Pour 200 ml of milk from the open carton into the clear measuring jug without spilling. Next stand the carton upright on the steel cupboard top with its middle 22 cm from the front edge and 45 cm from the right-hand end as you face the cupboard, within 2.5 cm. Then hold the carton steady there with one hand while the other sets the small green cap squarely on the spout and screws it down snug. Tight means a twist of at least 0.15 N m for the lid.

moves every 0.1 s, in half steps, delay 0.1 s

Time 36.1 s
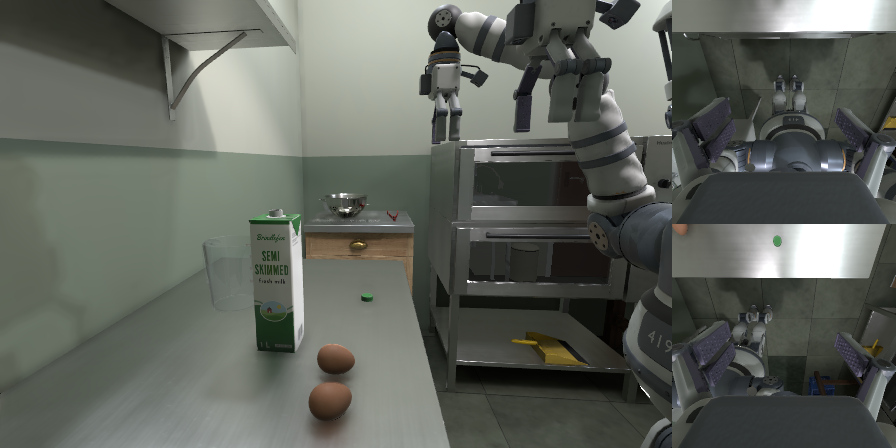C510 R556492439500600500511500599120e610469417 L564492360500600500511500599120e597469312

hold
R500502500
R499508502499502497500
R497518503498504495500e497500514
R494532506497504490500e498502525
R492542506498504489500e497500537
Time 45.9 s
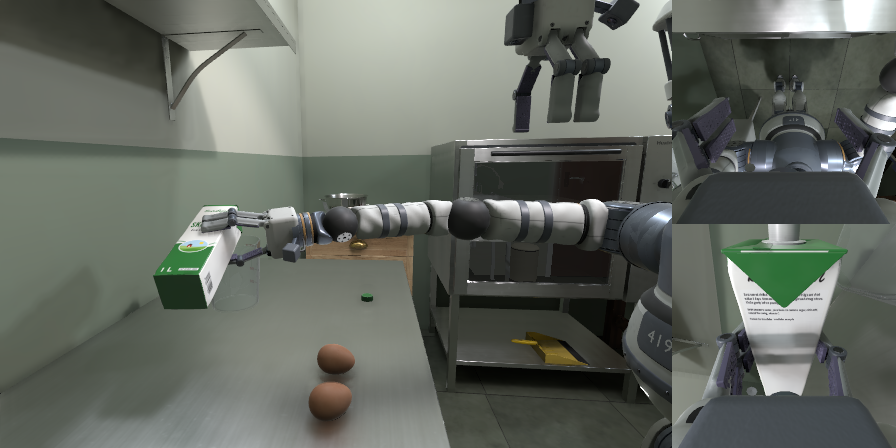C510 R446536402403508475500595532066e568532430 L563492360500600500511500599120e597469312

R500496500
hold
hold
hold
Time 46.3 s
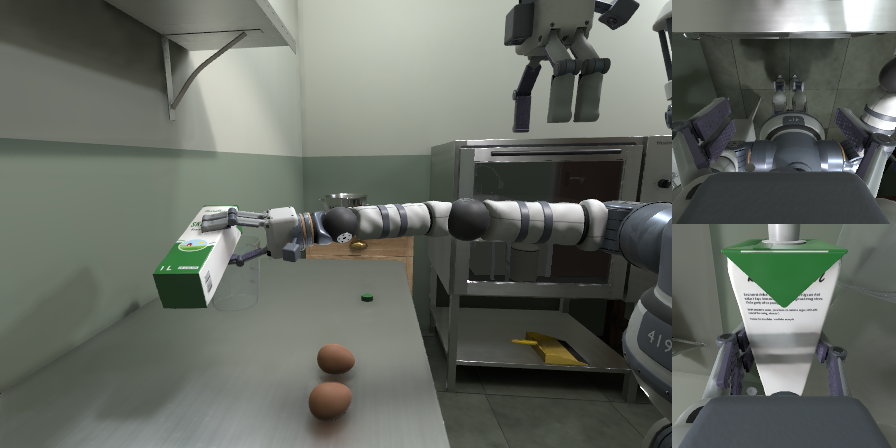C510 R446536401403508475500595531066e568532430 L563492360500600500511500599120e597469312

hold
hold
hold
hold
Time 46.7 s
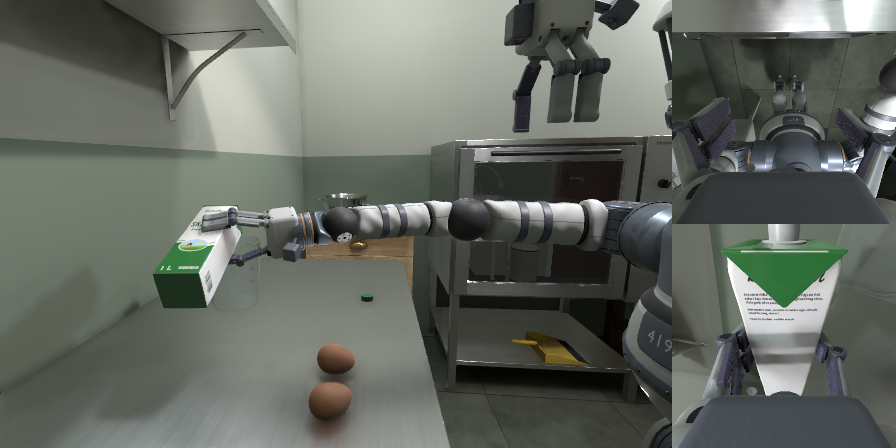C510 R446536401403508475500595531066e568532430 L564492360500600500511500599120e597469312

hold
R500496500496500501500
R501494498494500500500
R501492498491500501500
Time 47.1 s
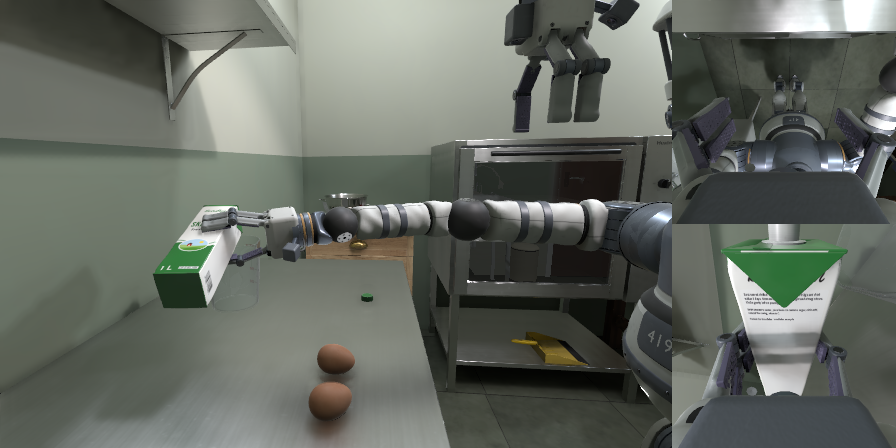C510 R446536401403508475500595531066e568532430 L564492360500600500511500599120e597469312

R501490496491500501500
R501492498489500500500
R501492498487500502500
R500490500485500501500
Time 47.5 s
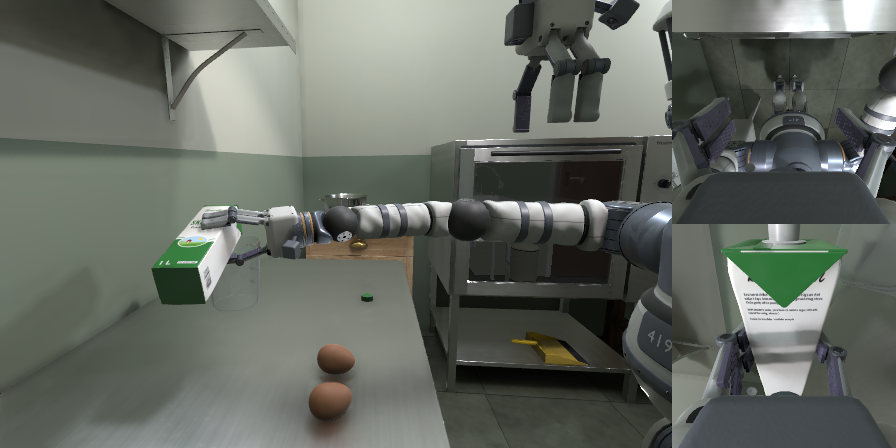C510 R446535401403507475500596526066e568532430 L564492360500600500511500599120e597469312

R500490500487500502500
R500486500487500502500
R503488499487500502500
R502488501487500502500
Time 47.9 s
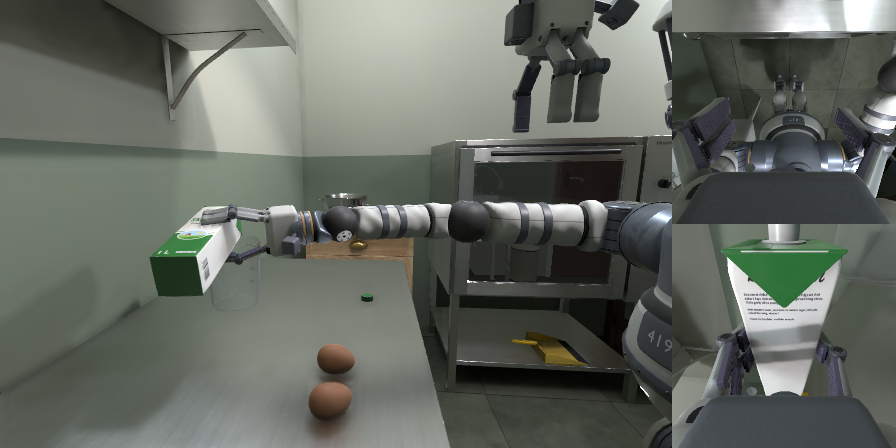C510 R446534401403505474500598518066e568533430 L564492360500600500511500599120e597469312

R501490503487500502500
R500490500487500502500
R500492500491500501500
hold
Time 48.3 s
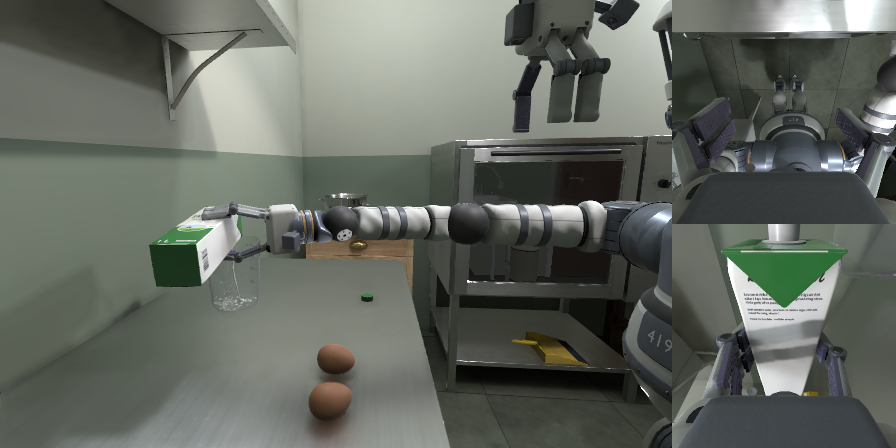C510 R446533401403503474500599510066e568535430 L564492360500600500511500599120e597469312

R502494501497500501500
hold
hold
R500496500497500501500
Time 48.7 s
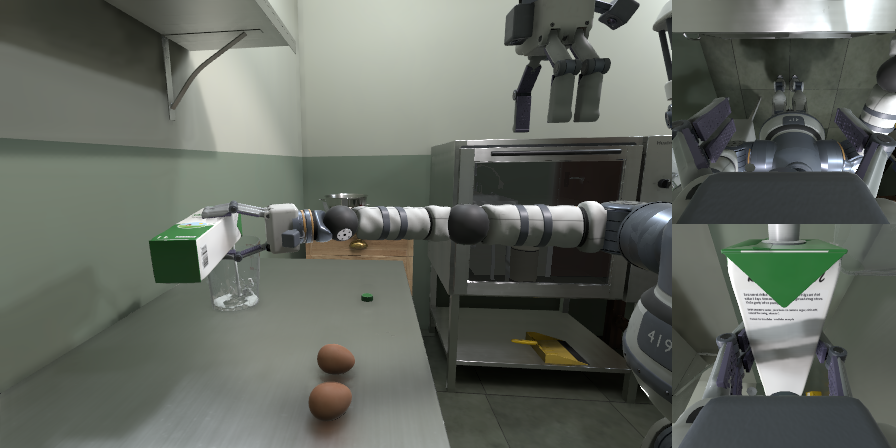C510 R446532401403502474500600508066e568535430 L564492360500600500511500599120e597469312

hold
R500494500
R500494500497500501500
hold
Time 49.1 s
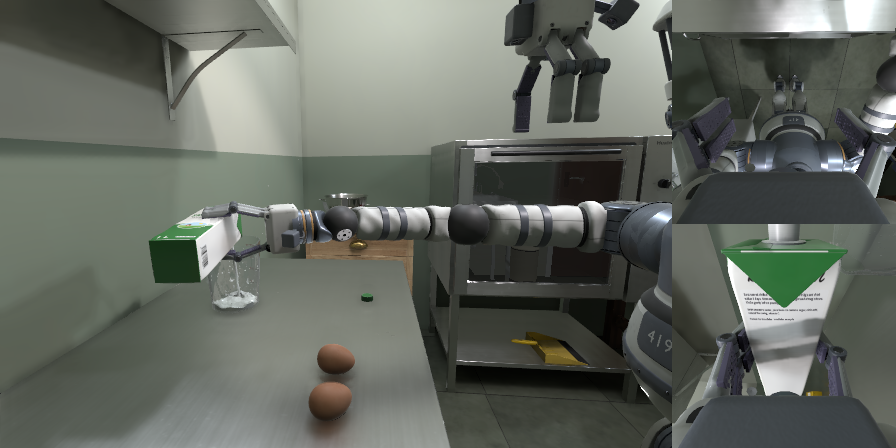C510 R446532401403502474500600508066e568535430 L564493360500600500511500599120e597469312

hold
R502496501497500501500
hold
hold
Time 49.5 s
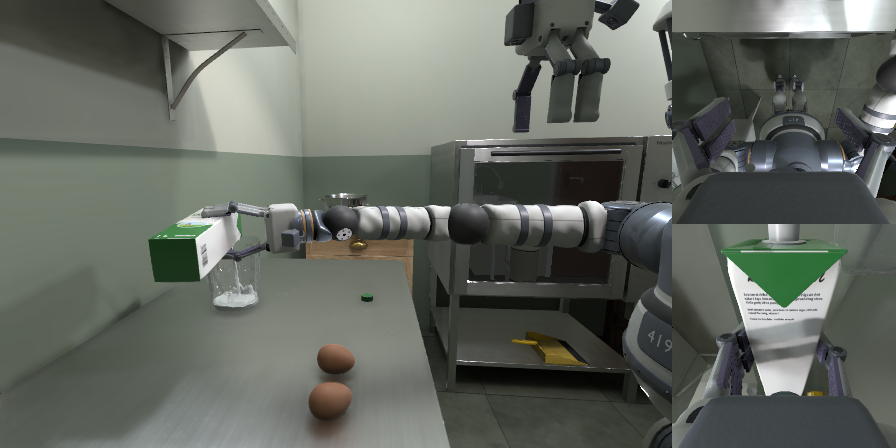C510 R446532401403502474500600507066e568535430 L563493360500600500511500599120e597469312

R500496500497500501500
hold
hold
hold
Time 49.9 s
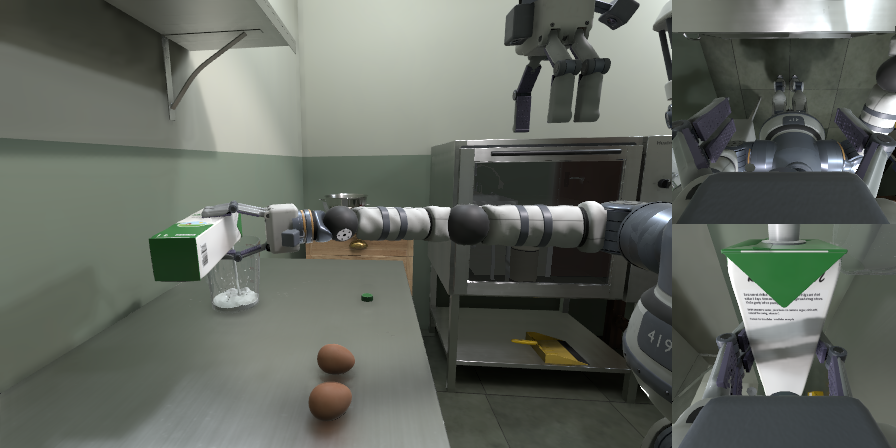C510 R446532401403502474500600507066e568535430 L564493360500600500511500599120e597469312

hold
hold
R502494501
hold
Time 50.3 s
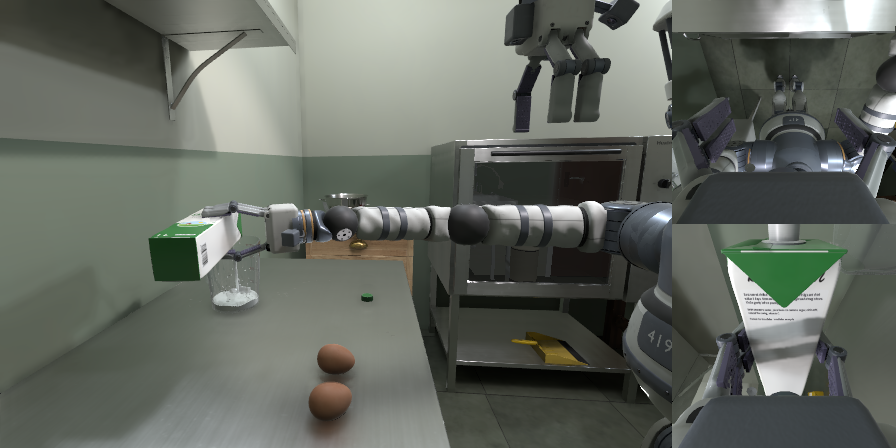C510 R446532401403502474500600507066e568535430 L564492360500600500511500599120e597469312

R502494501
hold
hold
R500494500494500500500
